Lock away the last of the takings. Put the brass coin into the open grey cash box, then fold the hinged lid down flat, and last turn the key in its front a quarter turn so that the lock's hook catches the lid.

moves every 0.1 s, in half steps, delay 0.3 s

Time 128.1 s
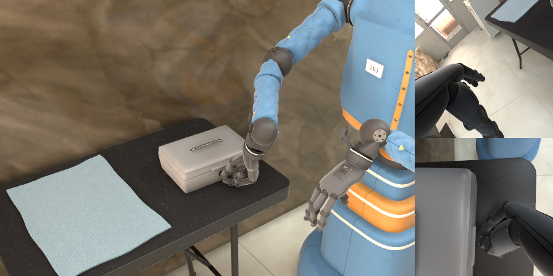C532 R511718537418554519556582511000t515542622i524553625m506556623r487541557e551654592 L572705483500600500583500556096t517513622i529394623m506393625r482393621e665685486

R502502499479522520500t509534481i498480490r500501500
R502500499478522518500
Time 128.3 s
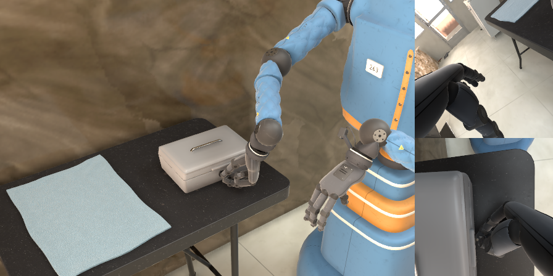C532 R511718537415548522549587500000t515542622i524553624m506556623r487542557e551655594 L572705483500600500583500556096t517513622i529394623m506393625r482393621e665685486

R502500499478520518500
R502500499478518518500
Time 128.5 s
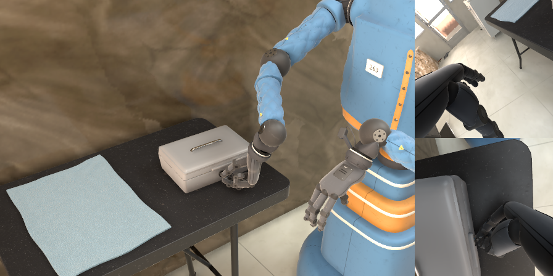C532 R511718537413542525541591490000t514542622i524552624m506556624r487542557e550656596 L572705483500600500583500556096t517513622i529394623m506393625r482393621e665685486

R503500501477518517500
R501500502480514513500
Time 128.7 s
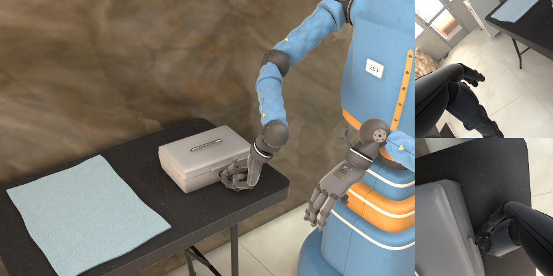C532 R511718536412539528535592482000t514542622i524552624m506557624r486542557e550657597 L572705483500600500583500556096t517513622i529394623m506393625r482393621e665685486

R500500500486510508500t511534480m500481489
R500500500493506504500
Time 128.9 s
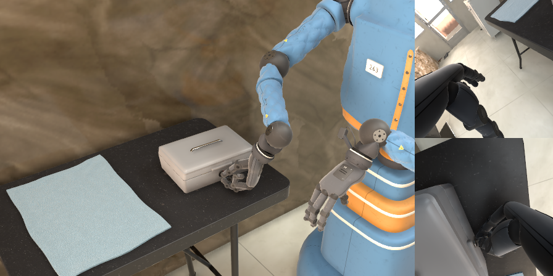C532 R511718536412535532525592470000t514542622i524552624m506557624r486543557e550659598 L572705483500600500583500556096t517513622i529394623m506393625r482393621e665685486

hold
R501498502
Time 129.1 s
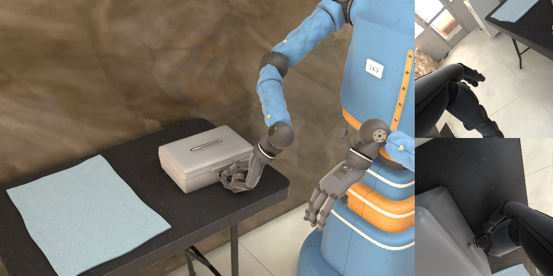C532 R511718536412533534519590462000t513542622i524552624m506557624r486543557e550660600 L572705483500600500583500556096t517513622i529394623m506393625r482393621e665685486

Rt513535480
hold
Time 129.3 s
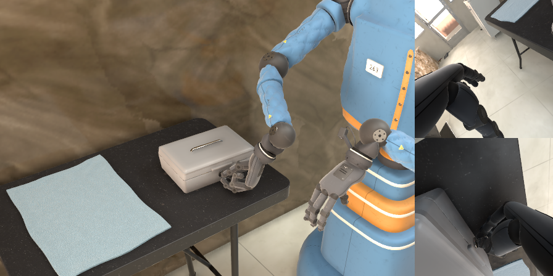C532 R511718536412532535516590459000t513542622i524551624m506557624r486543557e550660600 L572705483500600500583500556096t517513622i529394623m506393625r482393621e665685486

Rt508522490i499489495m500488494
Rt501504499i500498499m500498499
Rt500499500i500501500m500501500
Rt500499500i500501500m500501500
Rt500499500i500502500m500502500
Rt500498500i500502500m500502500
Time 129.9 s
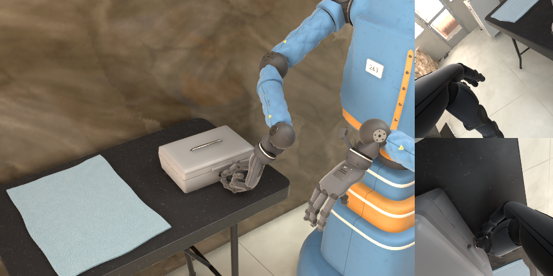C532 R511718536412532535516590459000t513541622i524552624m506558624r486543557e550660600 L572705483500600500583500556096t517513622i529394623m506393625r482393621e665685486

Rt502494500i501507500m500505500r500499503
Rt504493500i501507500m500506500r500499505
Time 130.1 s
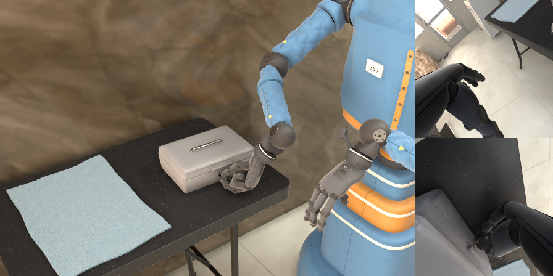C532 R511718536412532535516589459000t513539623i524553624m506559625r486543557e550660600 L572705483500600500583500556096t517513622i529394623m506393625r482393621e665685486

Rt503495501m500507500r500499505
Rt502498501r500499505
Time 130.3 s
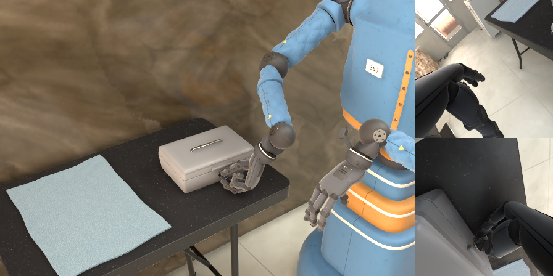C532 R511718536412532535516589458002t512538623i524554624m506560625r486543557e550660600 L572705483500600500583500556096t517513622i529394623m506393625r482393621e665685486

R505498497497500499500t502497501i500502500m500507500r500499505
R512492484487500493500t502496501m500508501r500499504
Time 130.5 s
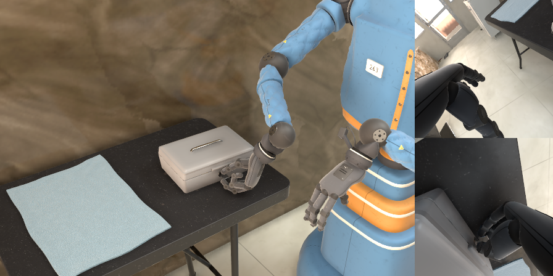C532 R511718536412532535516589458010t515534623i525560624m506562624r487542560e550660600 L572705483500600500583500556096t517513622i529394623m506393625r482393621e665685486

R519482472480500488500t501495501i500504501m500509501
R522466468480500488500t500497500i500504500m500504500e491484500
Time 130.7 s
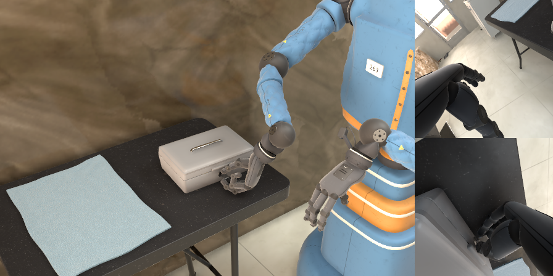C532 R511718536412533535516589458012t516534623i525561624m506563624r487541563e550660600 L572705483500600500583500556096t517513622i529394623m506393625r482393621e665685486

R523448472481500490500t499495500i501506500m500502500
R524434476484500491500t500495500i501506500
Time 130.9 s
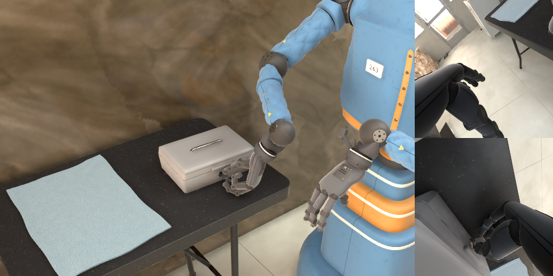C532 R513717534414538533520586452018t517531624i525562624m506569624r487541566e550660601 L572705483500600500583500556096t517513622i529394623m506393625r482393621e665685486

R526424484487500493500t500495500m500499500
R528416494494500497500t500492500i501507500m500504500
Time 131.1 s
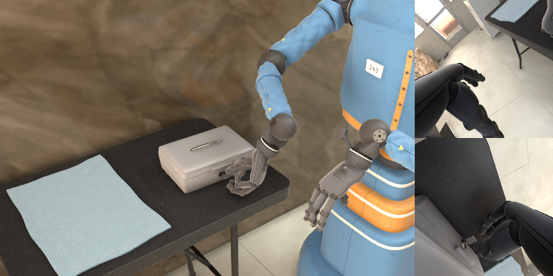C532 R515713530415544530523581446023t517529624i525565625m506572624r487540566e549659601 L572705483500600500583500556096t517513622i529394623m506393625r482393621e665685486

R529410503497500499500t500496500i500503500m500502500
R531410506t500492500i501508500m500507500
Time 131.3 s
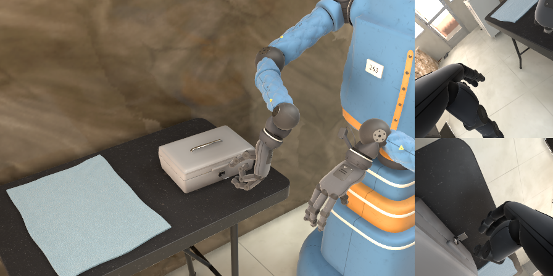C532 R518706527417549527526577441028t517525624i526569625m506572624r487540566e547656601 L572705483500600500583500556096t517513622i529394623m506393625r482393621e665685486

R526424506t500492500i501508500m500507500
R514458504
